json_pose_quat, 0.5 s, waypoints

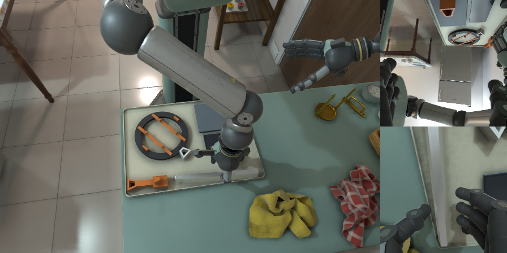R 609 -74 69, 0 0 -100, -98 19 0, 35, tips 0 -27 144, 23 26 146, 0 26 146, -23 26 146. L 441 173 278, -30 -79 -53, 93 -36 0, 126, tips 0 76 145, 23 -74 147, 0 -74 147, -23 -74 147. Base. Camera 827 -273 806, -46 17 -87, 28 96 4
{"right": {"position": [0.609, -0.074, 0.069], "rotation": [0.001, -0.638, 0.770, 0.002], "gripper": 0.035, "thumb": [0.000, -0.027, 0.144], "index": [0.023, 0.026, 0.146], "middle": [0.000, 0.026, 0.146], "ring": [-0.023, 0.026, 0.146]}, "left": {"position": [0.441, 0.173, 0.278], "rotation": [0.274, 0.720, 0.496, -0.400], "gripper": 0.126, "thumb": [0.000, 0.076, 0.145], "index": [0.023, -0.074, 0.147], "middle": [0.000, -0.074, 0.147], "ring": [-0.023, -0.074, 0.147]}, "base": [0.000, 0.000, 0.000]}

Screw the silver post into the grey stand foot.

{"right": {"position": [0.605, -0.079, 0.035], "rotation": [0.000, -0.634, 0.773, 0.002], "thumb": [0.000, -0.027, 0.145]}}
